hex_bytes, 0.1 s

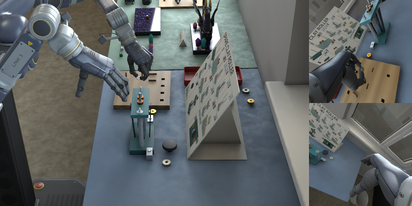R -155 713 1100, 0 100 0, 100 0 -1, 96, tips 15 -12 123, 21 106 124, 4 106 125, -13 107 122, -28 104 102. L -83 1005 1639, 3 100 -2, -70 4 71, 6, tips 18 -31 107, 18 -61 108, 6 -44 65, -10 -42 57, -22 -41 52. Base. Camera 1100, -2 56 83, 100 3 0

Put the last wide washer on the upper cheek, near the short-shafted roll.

8008008008008008000008008008008008008008008008008008008008008008008A4758767800800800FFF800800800800800800800800800800800800800800800800800800
